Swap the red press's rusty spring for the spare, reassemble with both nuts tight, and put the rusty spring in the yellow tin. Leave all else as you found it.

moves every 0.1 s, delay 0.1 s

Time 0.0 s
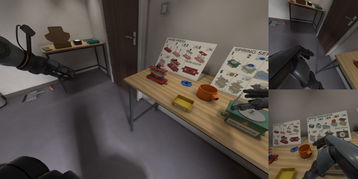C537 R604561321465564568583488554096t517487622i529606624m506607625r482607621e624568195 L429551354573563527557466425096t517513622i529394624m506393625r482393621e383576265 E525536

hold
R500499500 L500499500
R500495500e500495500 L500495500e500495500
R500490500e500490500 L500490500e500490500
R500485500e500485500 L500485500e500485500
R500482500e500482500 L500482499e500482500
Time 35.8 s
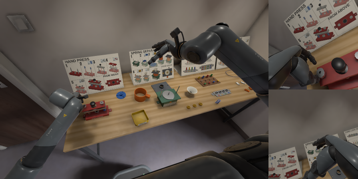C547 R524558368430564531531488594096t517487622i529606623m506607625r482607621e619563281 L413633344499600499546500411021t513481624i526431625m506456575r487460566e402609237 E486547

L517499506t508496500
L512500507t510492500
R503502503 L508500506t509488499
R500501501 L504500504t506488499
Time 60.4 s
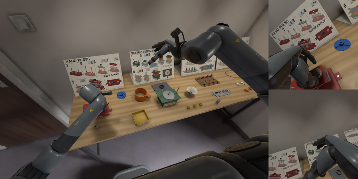C547 R525557368430564532531487594096t517487622i529606623m506607625r482607621e620563282 L445634353500600500537500407025t510485623i526430625m506456574r487460566e414611253 E486547

L510500500t507489499
R499500501 L503501489500499500500t501496500
R496498498 L500500482t498501500
L501499481t497502500
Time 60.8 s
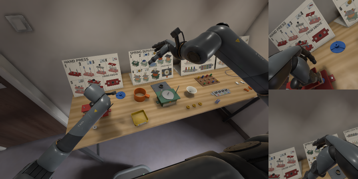C547 R524558368430564531531488594096t517487622i529606623m506607625r482607621e618563280 L448634351499600500538500408016t520476623i526430625m506456574r487460566e415612252 E486547

R499500500 L503499484t498502500
L502500487500499500500
L496500492
L490500497
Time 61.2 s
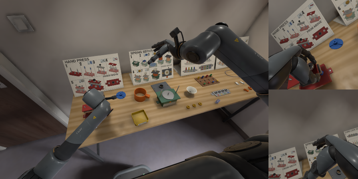C547 R524557368430564531531488594096t517487622i529606623m506607625r482607621e619563282 L449633344500600500539500408018t517478623i526430625m506456574r487460566e414614247 E486547

R500499499 L485500497
R499499499 L479501495
R496499498 L475501493499497501500
L477501491i499510499e490497491
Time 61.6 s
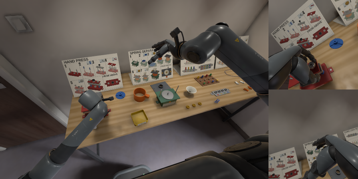C547 R524558368430564531531488594096t517487622i529606623m506607625r482607621e617563281 L445633343500600501537501407023t517478623i526421626m506456574r487460566e411613244 E486547

R495498497e499503502 L489501492i499514499
R501499499 Li499511499
R506501501 L503499502i500501500
L503500503i500497500
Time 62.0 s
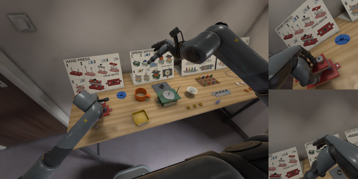C547 R524557368430564532531487594096t517487622i529606623m506607625r482607621e619563283 L441633341500600500540500408017t517478623i525433625m506456574r487460566e411613243 E486547

R501500500 L501501501500501500500
L501500500i501495501
hold
L502500504500500500500i501496501
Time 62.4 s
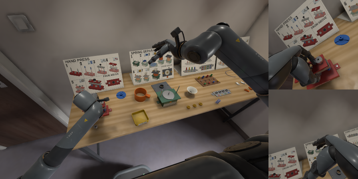C547 R525557368430564532531487594096t517487622i529606623m506607625r482607621e619564282 L441633342500600500539500408018t517478623i526431624m506456574r487460566e410613243 E486547

R501501501 L500500518
L498500530
R499500501 L501500525500499500500
L506500512i500501499
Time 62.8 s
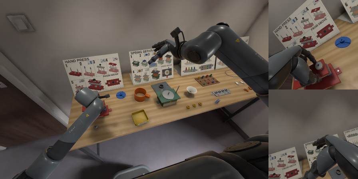C547 R524557368430564532531487594096t517487622i529606623m506607625r482607621e619564282 L441633348500600500539500408019t517478623i526428625m506456574r487460566e411612248 E486547

R499499499 L512499506
L515500506t505494500i500501500
R501501502 L515500508t506492500i500501500
L514500505500499500500t506489500
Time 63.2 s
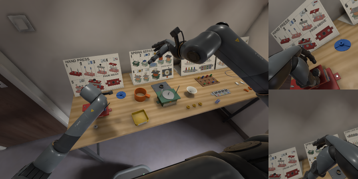C547 R524557368430564532531487594096t517487622i529606623m506607625r482607621e619564283 L445633352500600500540500408026t513485624i526429625m506456574r487460566e415611253 E486547

L511500486t504489499
L508500467t501496499e496507477
L500499472t499502500e493504480
L492499489500499500500t498503500e494500490
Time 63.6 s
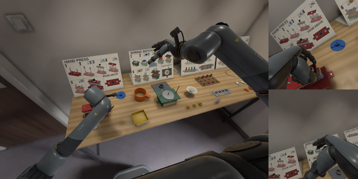C547 R524558368430564531531488594096t517487622i529606623m506607625r482607621e618563281 L449633346500600500541500409015t519474623i526429625m506456574r487460566e415613248 E486547

L485501497t498503500i500501500
R499501502 L478501496
L474501493i500503500
R493497496 L477501491500497500500i499510499
